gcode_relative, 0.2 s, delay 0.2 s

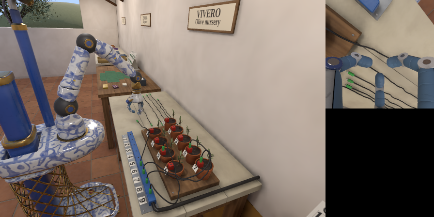R 463 62 127, -1 -1 -100, -6 100 -1, 30, tips 0 -23 133, 20 11 133, -20 11 132. Base. Camera 143 -928 680, 41 79 -45, 89 -45 3

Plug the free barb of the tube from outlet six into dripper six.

G91 G1 X13.1 Y36.5 Z-20.8 A0.1 B0.0 C8.5 S30.4
